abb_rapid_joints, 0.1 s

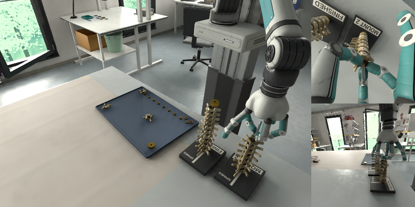R joints -51 54 67 0 58 -24, 488 527 195, 0 0 -100, 26 97 0, 13, tips 0 -14 132, 90 -29 145, 9 12 132, -8 12 132, -89 -29 145. Torso joints 887. Base. Camera 974 721 626, -45 -68 -59, -83 56 -2
MoveAbsJ [-51.0,54.4,67.0,-0.2,58.4,-24.1], vmax, fine, tool0;
g_MoveTo 12.7;
Set_thumb [0.0,-14.0,132.2];
Set_index [89.7,-28.8,145.0];
Set_middle [9.2,11.8,132.3];
Set_ring [-8.2,11.6,132.1];
Set_little [-89.1,-28.7,144.7];
Set_torso [886.7];
Set_base [0.0,0.0,0.0];

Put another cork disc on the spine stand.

MoveAbsJ [-50.9,55.1,67.0,-0.2,57.6,-24.1], vmax, fine, tool0;
g_MoveTo 0.0;
Set_thumb [0.0,-13.0,131.2];
Set_index [89.4,-28.6,145.1];
Set_middle [8.2,10.8,131.3];
Set_ring [-7.2,10.6,131.1];
Set_little [-89.8,-28.9,144.8];
Set_base [0.0,0.2,0.0];
